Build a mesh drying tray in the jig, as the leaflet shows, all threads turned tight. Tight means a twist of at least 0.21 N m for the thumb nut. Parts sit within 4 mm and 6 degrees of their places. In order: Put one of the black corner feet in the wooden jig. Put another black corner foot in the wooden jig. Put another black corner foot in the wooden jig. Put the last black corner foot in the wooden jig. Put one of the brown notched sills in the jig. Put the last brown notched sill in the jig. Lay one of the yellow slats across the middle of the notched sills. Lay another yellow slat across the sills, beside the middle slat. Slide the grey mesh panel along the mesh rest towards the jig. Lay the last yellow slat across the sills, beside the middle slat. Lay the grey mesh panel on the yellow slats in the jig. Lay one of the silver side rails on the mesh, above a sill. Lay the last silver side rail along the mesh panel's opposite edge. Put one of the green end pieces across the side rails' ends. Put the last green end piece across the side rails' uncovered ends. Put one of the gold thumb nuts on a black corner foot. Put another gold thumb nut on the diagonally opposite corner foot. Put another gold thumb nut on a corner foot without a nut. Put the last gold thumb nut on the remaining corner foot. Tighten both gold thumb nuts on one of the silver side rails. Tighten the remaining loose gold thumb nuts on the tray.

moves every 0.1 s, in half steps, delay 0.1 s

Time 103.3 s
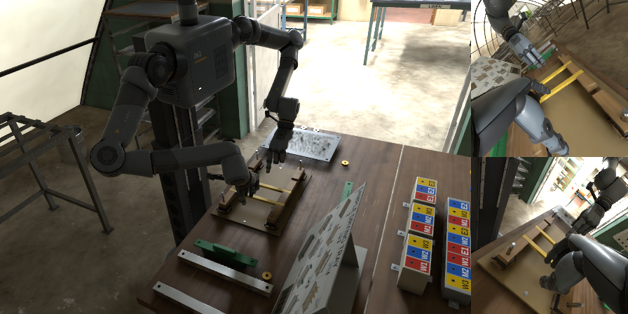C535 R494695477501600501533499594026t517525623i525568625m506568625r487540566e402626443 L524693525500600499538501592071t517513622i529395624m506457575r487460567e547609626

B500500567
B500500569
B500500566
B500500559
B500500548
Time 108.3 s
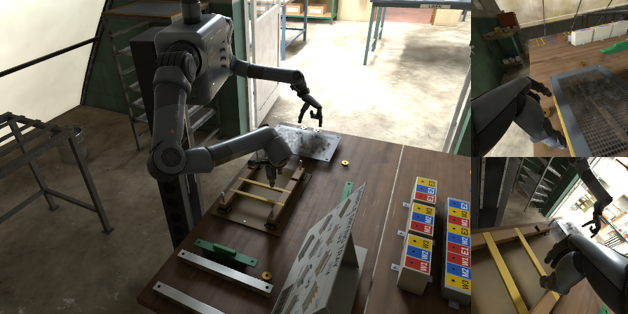C535 R517695498500600501500499600026t517525623i525568625m506568625r487540566e443626435 L574703618482590460407497536058t517504624i528403625m506457575r487460567e475638651

L500512500
L498522501
L497526504
L499526503500498500500
L498526501
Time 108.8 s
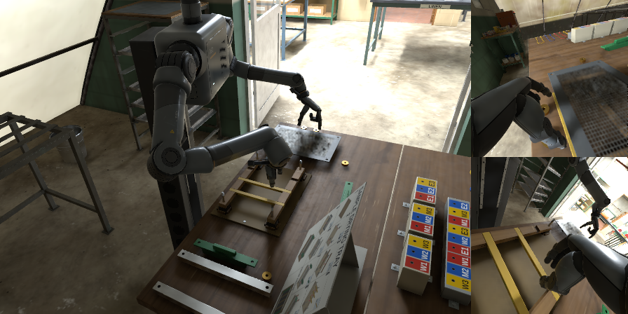C535 R517695498500600501500499600026t517525623i525568625m506568625r487540566e443626435 L574707618482590461407497537058t517504624i528403625m506457575r487460567e475638650

L498524501
L498514501502500499500
hold
hold
hold
L499500498
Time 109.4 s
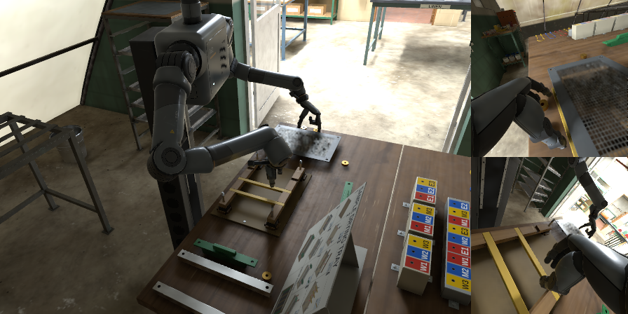C535 R517695498500600501500499600026t517525623i525568625m506568625r487540566e443626435 L573712618482590461407497536058t517504624i528403625m506457575r487460567e476640649

L497500495
L496500493
L496500491
L495500489
L495498489
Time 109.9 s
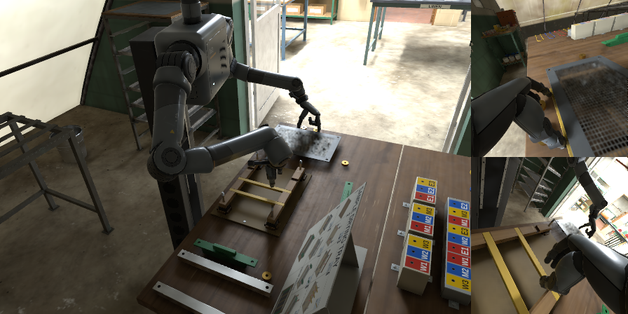C535 R517695498500600501500499600026t517525623i525568625m506568625r487540566e443626435 L572712617482590461407497536058t517504624i528403625m506457575r487460567e475640649

L496496491
L496496491
L495496489
L495496489
L495498489
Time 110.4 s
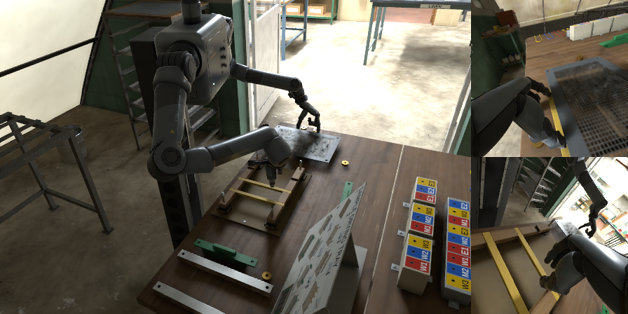C535 R517695498500600501500499600026t517525623i525568625m506568625r487540566e443626435 L571711614482591461407497536058t516504623i528403625m506457575r487460567e473640648

L493500486
L492500484t502501500
L499498498500500500500t503501500
hold
Lt503501500i500501499
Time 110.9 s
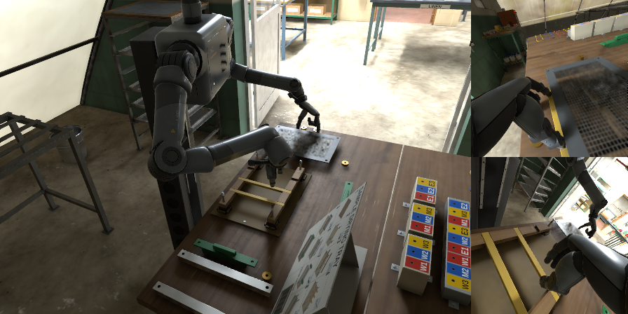C535 R517695498500600501500499600026t517525623i525568625m506568625r487540566e443626435 L571711614483591461406497535058t516504623i528403625m506457575r487460567e472640648

hold
hold
Lt499500500i500499500
hold
R500500500 L496500497498500501500
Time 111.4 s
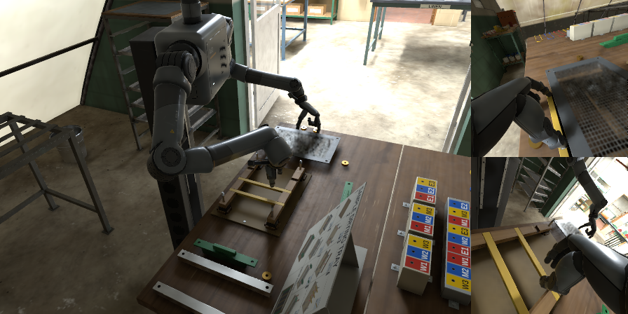C535 R517695498500600501501499600026t517525623i525568625m506568625r487540566e443626435 L571711614483591461406497535058t517505623i528403624m506457575r487460567e473640648

L495500494
L496500491
L495500489
L495500489
L495500489i500501501
